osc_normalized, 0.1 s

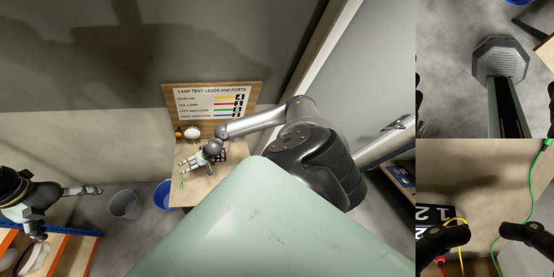R 418 -272 925, 35 14 -93, 27 93 24, 25, tips 0 -22 128, 23 103 129, 0 21 130, -23 102 129. L 451 179 1184, 0 0 -100, 0 -100 0, 126, tips 0 76 145, 23 -74 147, 0 -74 147, -23 -74 147. Base. Head -43 52. Camera 109 -53 1634, 45 -43 -79, -69 -73 0

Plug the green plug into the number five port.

[0.012, 0.077, -0.035, 0.018, 0.103, -0.040, 0.61, 0.000, 0.000, 0.000, 0.000, 0.000, 0.000, 0.000, 0.000, 0.000, 0.000, 0.000, 0.000, 0.001, 0.002, -0.001, 0.000, 0.000, 0.000, -1.00, 0.000, 0.000, 0.000, 0.000, 0.000, 0.000, 0.000, 0.000, 0.000, 0.000, 0.000, 0.000, 0.000, 0.000, 0.000, 0.000, 0.000]
